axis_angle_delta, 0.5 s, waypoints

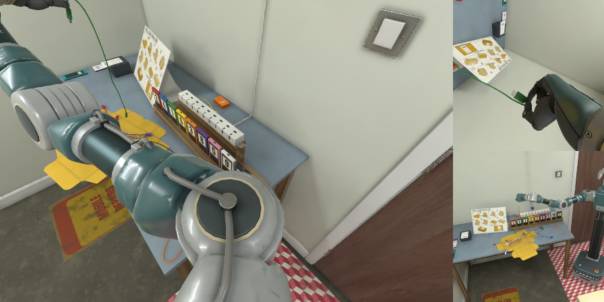R 537 -709 1322, -67 -67 -30, 71 -71 -1, 0, tips 17 38 107, 19 51 109, 6 45 63, -10 43 56, -22 42 51. Base. Head -85 48. Camera 62 -85 1471, 6 -67 -74, -100 -9 0

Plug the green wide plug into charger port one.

position: 0.0 0.0 0.0; rotation: -0.18 -0.82 0.54 0.3; gripper: 0.0; thumb: 0.2 1.2 -0.7; index: 0.3 -1.1 -0.8; middle: 0.0 0.0 -0.1; ring: -0.1 0.1 -0.1; little: 0.0 0.1 -0.1
base: 0.0 0.0 0.0
